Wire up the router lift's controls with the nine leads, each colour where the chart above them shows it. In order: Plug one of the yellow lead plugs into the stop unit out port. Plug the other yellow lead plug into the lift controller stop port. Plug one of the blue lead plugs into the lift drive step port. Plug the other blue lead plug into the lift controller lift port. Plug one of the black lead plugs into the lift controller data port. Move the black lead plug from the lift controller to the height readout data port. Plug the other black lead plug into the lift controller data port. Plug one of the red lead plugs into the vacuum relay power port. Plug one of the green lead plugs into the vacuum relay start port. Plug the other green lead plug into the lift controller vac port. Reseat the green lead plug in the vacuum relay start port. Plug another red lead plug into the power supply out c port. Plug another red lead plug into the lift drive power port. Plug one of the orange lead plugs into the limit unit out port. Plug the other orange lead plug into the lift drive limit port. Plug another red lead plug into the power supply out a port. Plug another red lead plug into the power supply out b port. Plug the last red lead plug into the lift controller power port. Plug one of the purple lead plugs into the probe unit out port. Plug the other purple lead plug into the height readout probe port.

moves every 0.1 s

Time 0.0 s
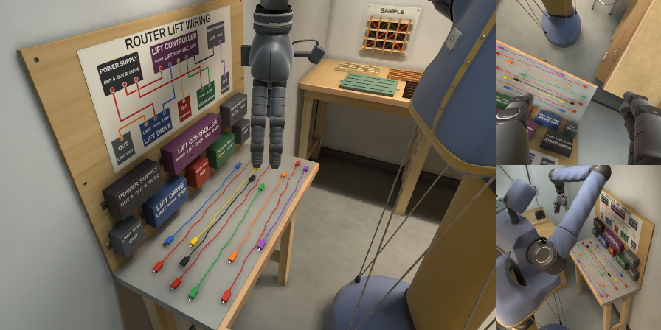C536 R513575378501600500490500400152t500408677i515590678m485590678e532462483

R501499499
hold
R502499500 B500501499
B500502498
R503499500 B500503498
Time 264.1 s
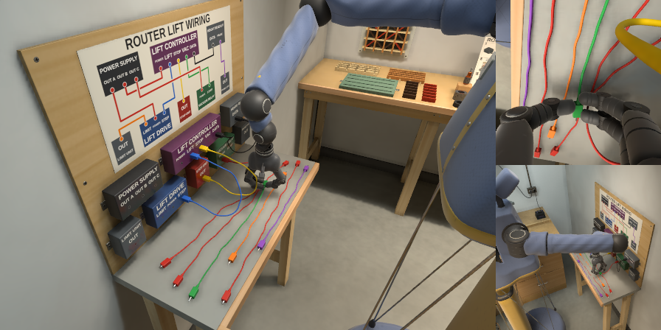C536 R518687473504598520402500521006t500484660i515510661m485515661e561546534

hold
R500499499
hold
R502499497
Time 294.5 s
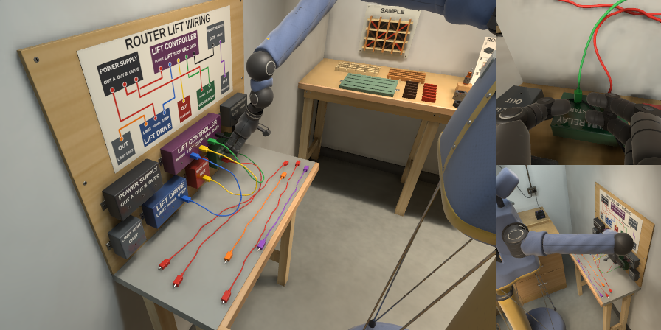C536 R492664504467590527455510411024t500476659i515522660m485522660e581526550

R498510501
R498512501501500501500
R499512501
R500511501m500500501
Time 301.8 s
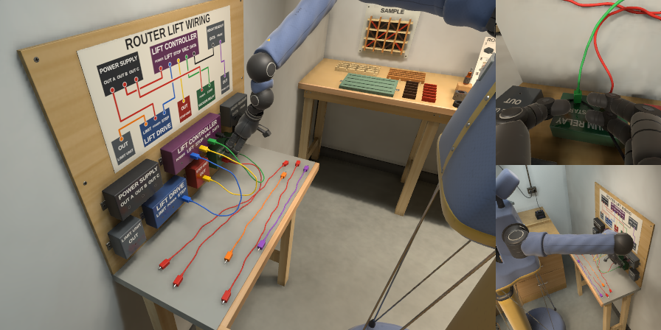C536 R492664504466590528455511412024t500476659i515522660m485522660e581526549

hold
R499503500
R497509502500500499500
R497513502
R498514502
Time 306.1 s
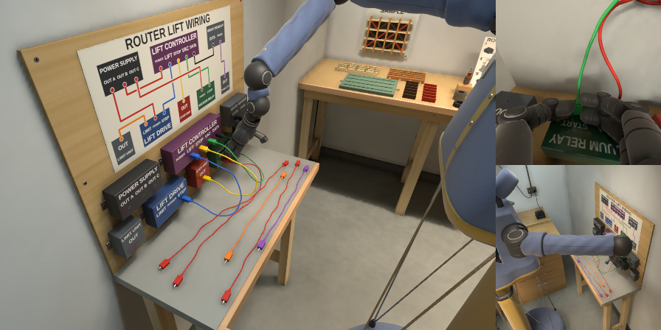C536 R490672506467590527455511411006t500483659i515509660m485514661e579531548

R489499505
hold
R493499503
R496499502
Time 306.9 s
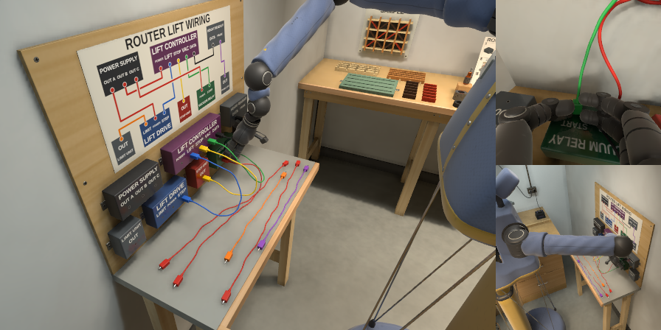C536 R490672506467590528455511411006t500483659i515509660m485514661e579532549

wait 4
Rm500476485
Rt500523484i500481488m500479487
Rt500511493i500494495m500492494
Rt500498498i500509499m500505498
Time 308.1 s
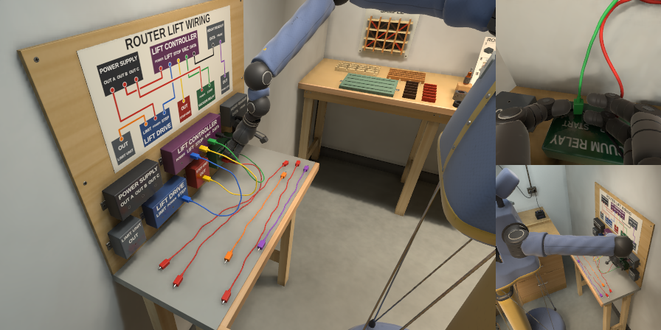C536 R490672506467590528455511411023t500476659i515523660m485520659e580531549

hold
R499498497m500507502
Ri500499500
Rm500506503
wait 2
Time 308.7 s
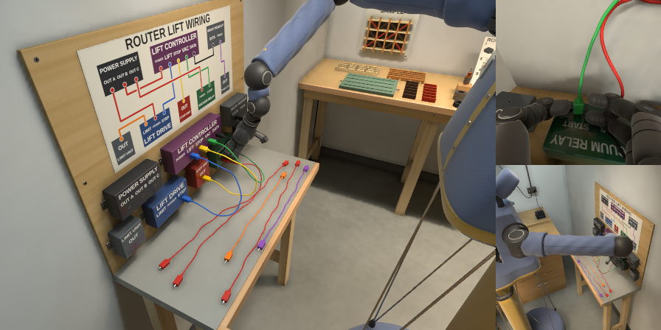C536 R490672506467590528455511412025t500476658i515523660m485523659e580532549

Rm500505503
hold
R499496497m500505503
R500493496m500505503
R502488495m500505503
R503484494
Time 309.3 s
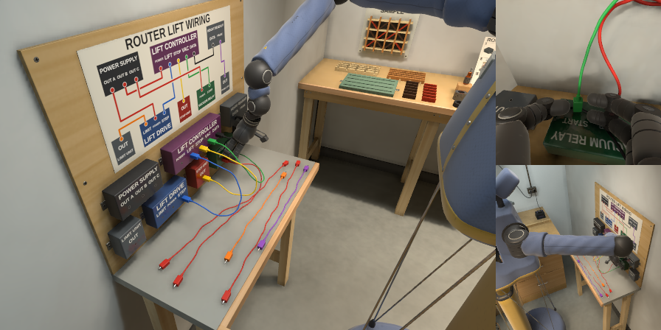C536 R490670506467590528455511411026t500476658i515523660m485526662e580530549

R505482494m500499500e502491502
R505485496m500496498e502491501
R504489497
R502493497m500497498
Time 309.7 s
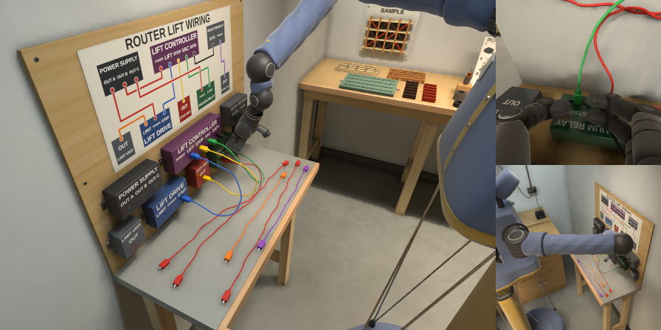C536 R492665504467590528455511411025t500476658i515523660m485524661e581527549

R500496498
hold
Rm500499500
hold
hold
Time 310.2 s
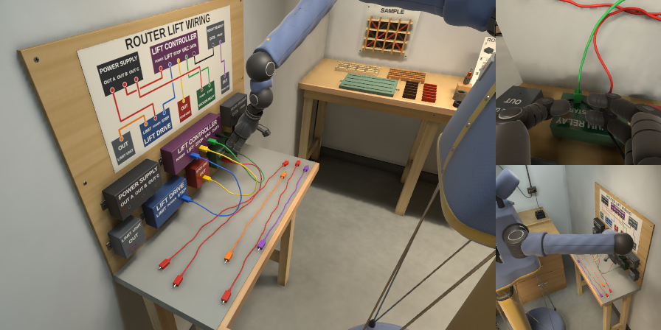C536 R492664504467590528455511411024t500476659i515523660m485522660e581526549

R500504500
R498510502
R498514502
R498514501
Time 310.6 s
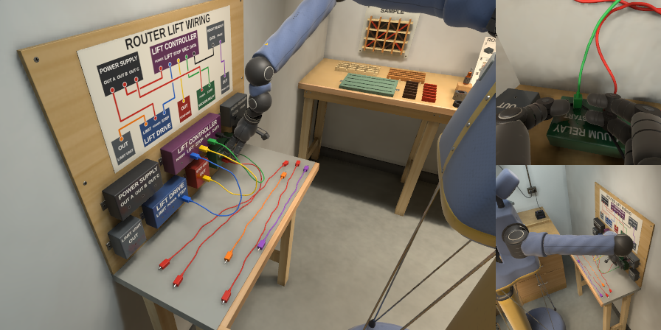C536 R491669505467590528455511412024t500476659i515523660m485522660e580529549

R499512501
R500508501
R500503499
hold
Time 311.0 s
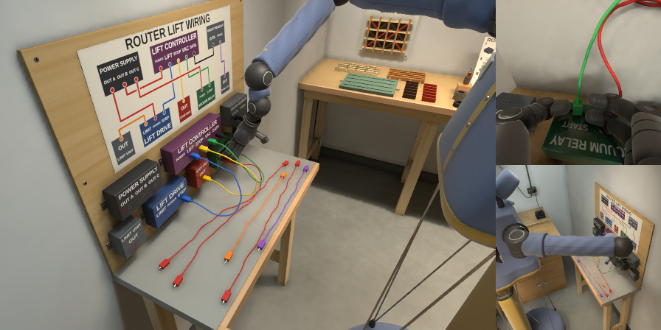C536 R491672506467590528455511412024t500476659i515523660m485522660e580532549

hold
hold
R501499499t500505500i500495500m500495500
hold
Ri500495500m500495500
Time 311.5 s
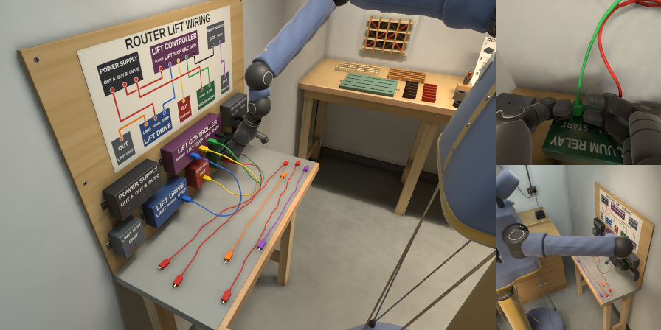C536 R491673506467590528455511411016t500480658i515518660m485518660e580532549

Rt500503500i500495500m500495500
Rt500503500i500495500m500495500
Rt500499500i500495500m500495500
Rt500498500i500495500m500499500
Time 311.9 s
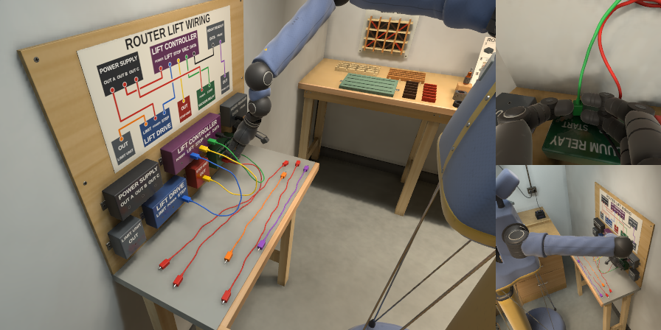C536 R491672506467590528455511411011t500480659i515513660m485514661e580532549

Ri500495500m500500499
Ri500495500
Rt500501500i500500499m500499500
Rt500511495i500493496m500492497
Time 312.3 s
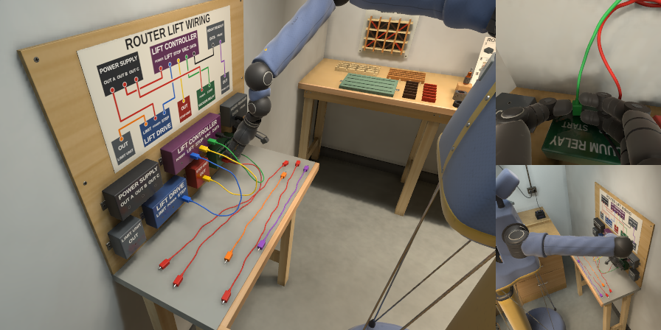C536 R491673506467590528455511412010t500480659i515510660m485514660e580532549

Rt500521488i500486491m500484492
Rt500526482i500480487m500478487
Rt500525483i500479487m500477486
hold
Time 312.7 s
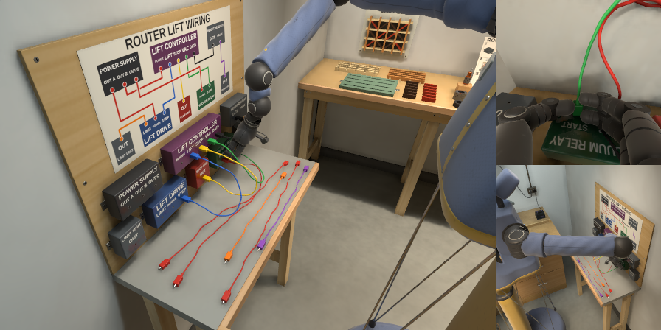C536 R491672506467590528455511411006t500483658i515510659m485514661e580532549

Rt500525482i500479487m500476486
hold
Ri500478487
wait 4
Rt500526481i500478486m500475485
hold
hold
R501499499
R502499498
R504499498e500499500
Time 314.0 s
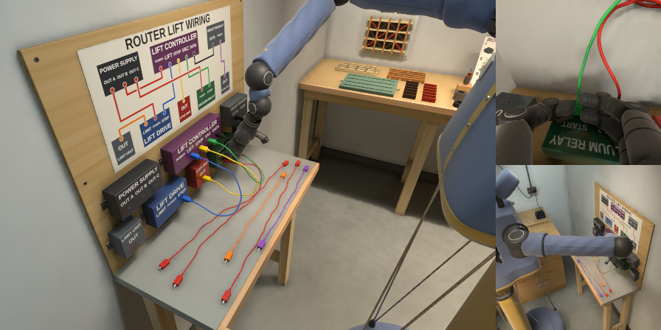C536 R491672505467590528455511411006t500483659i515509660m485514661e580532549

R506499497
R507499496
R508500496
R507499497
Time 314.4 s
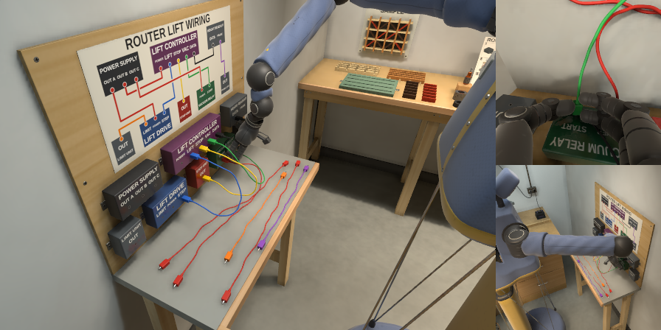C536 R493672504467590528455510411006t500483659i515509661m485514662e580531549

R507499497
R510499494
R513499491
R513499491
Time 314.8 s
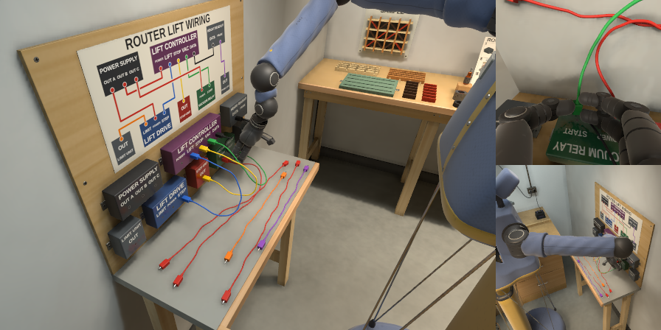C536 R497673503467590528455511411006t500483659i515509661m485514662e581532550

R511498493
R507498495
hold
hold
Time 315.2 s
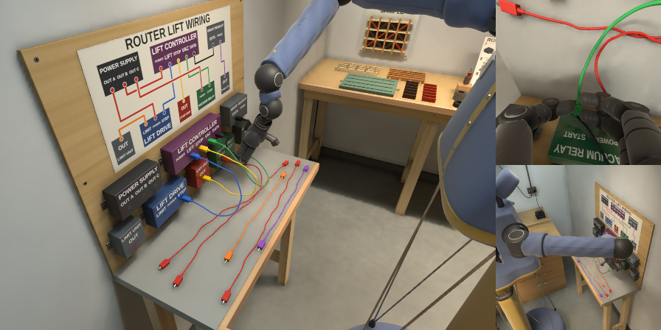C536 R500672501467590528455511411006t500483659i515509661m485514662e582532550

hold
hold
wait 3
R504499497e501500501
R507499497e503500501
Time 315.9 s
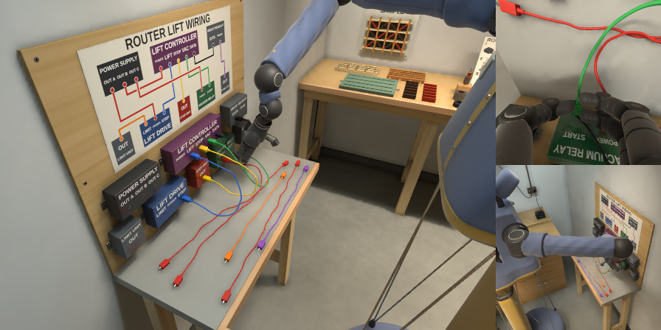C536 R500673501467590528455511412006t500483659i515509661m485514662e582532550

R510501498e506503503
R512505500e508506506
R511509503e509508505
R508511506
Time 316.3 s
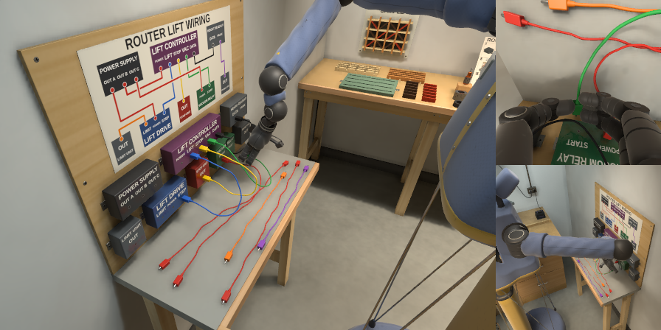C536 R504675501467590528455511411006t500483659i515509661m485514662e584533552

R503511508e514517508
R499509509e518523509
R498507507
R497504505
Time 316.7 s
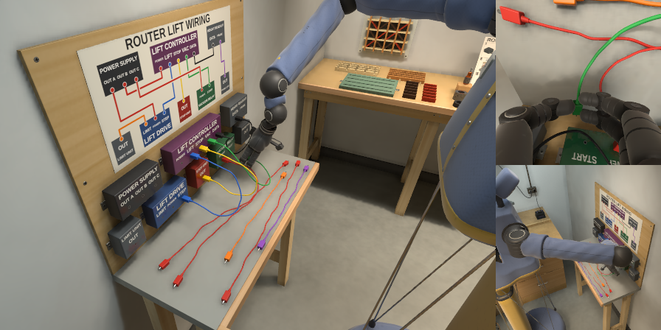C536 R504680505467590528455511412006t500483659i515509661m485514662e589540554

R498501502
hold
hold
hold
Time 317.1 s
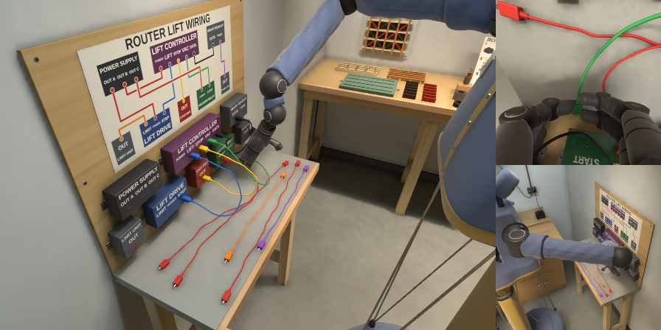C536 R504680506467590528455511412006t500483659i515509661m485514662e589540554

R497498500
R494498501
R492498503
R490498504
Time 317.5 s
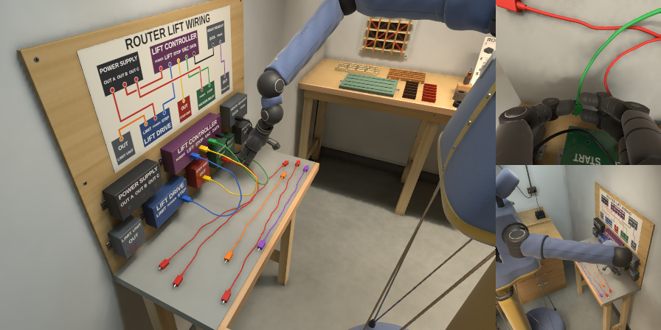C536 R501680508467590528455511412006t500483659i515509661m485514662e589540554

R489498504
R490496503
R494492502
R497488500
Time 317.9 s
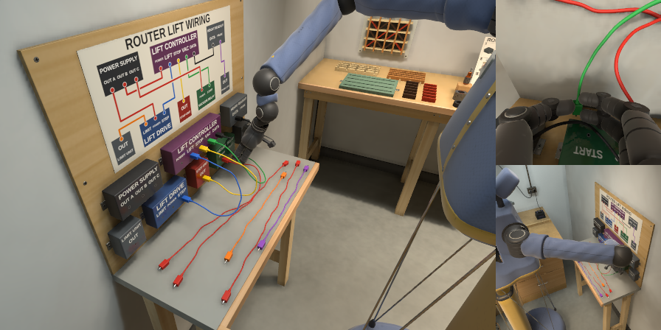C536 R497678509467590528455511411006t500483659i515509661m485514662e588540553

R500487498
R500486496e499492500
R499487494
R497488493
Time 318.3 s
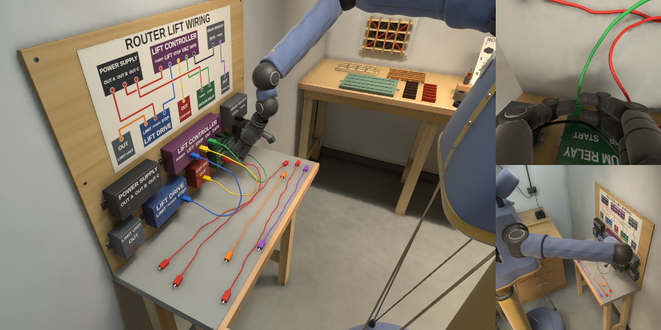C536 R497674508467590528455510411006t500483659i515509661m485514662e587536553

R496492491
R496494489
R496497489
R497498491
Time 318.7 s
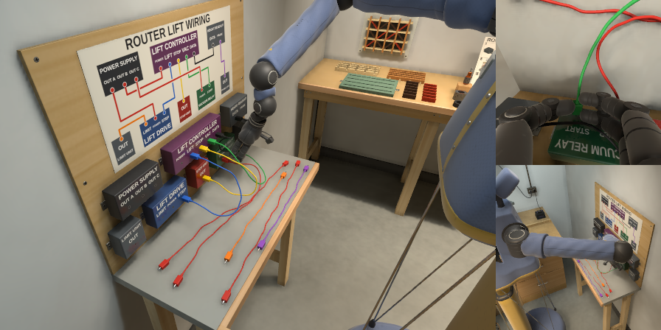C536 R495672504467590528455511411006t500483659i515509660m485514662e584536552

R498498494
hold
hold
hold
R500498499500498500500
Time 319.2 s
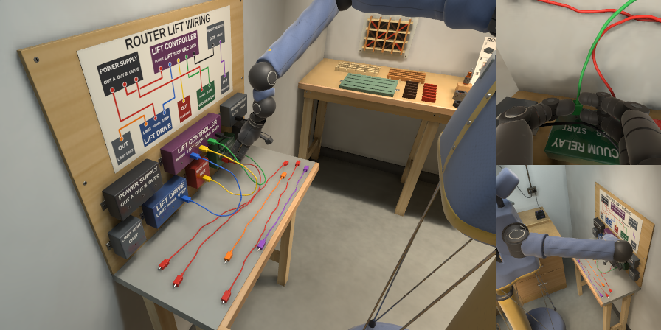C536 R494672504467590528455511411006t500483659i515509660m485514662e583536551

R500498499500496499500
hold
R500498498
hold
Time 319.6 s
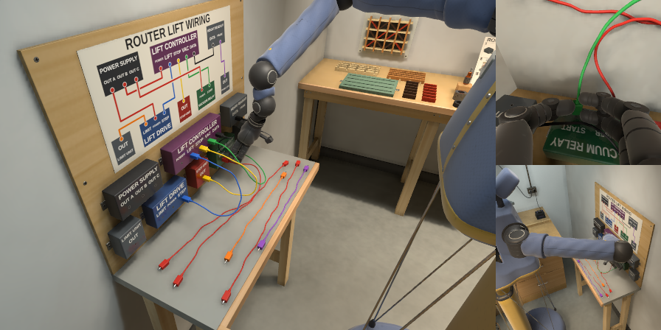C536 R494672503467591526458511410006t500483659i515509660m485514662e584536552

hold
R499499499
R497499501
R496498502
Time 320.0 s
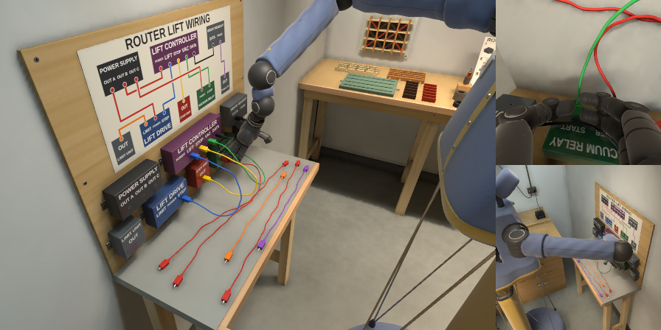C536 R493672504467591526458511410006t500483659i515509660m485514662e584536551

R495498502
R494498502e498499499
R493498502e498499500
R492497503e499500500
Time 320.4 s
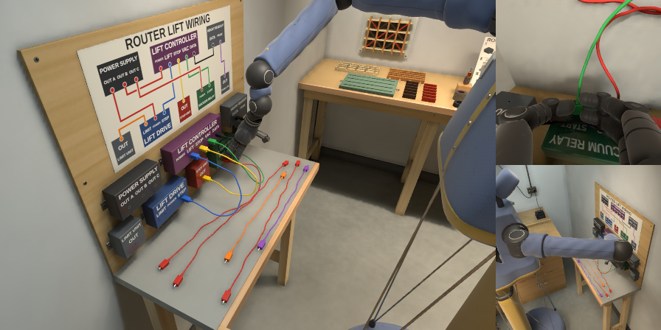C536 R491672505467591526458511410006t500483659i515509660m485513662e583535551

R492498503t500527480i500477485m500475483e499501500
R490498504
R489498504
R491498503
